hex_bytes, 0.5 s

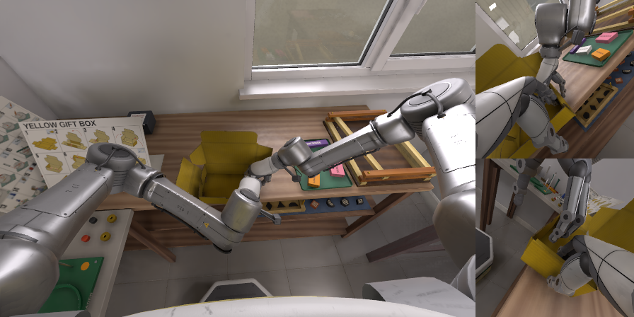R 76 677 402, -7 100 1, -100 -7 -4, 15, tips 17 38 133, 25 69 135, 7 69 134, -11 69 130. L 50 608 301, 2 100 8, -20 8 -98, 87, tips 10 0 134, 25 -103 135, 7 -103 136, -11 -103 131. Base. Camera 702, 0 78 63, 100 0 0

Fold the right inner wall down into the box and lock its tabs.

800800800800800800FF58058607D77FF7BC7F380B7CA7FA8007DA8007EC8097FA8008008002B5800800800800800800800800800800800800800800800
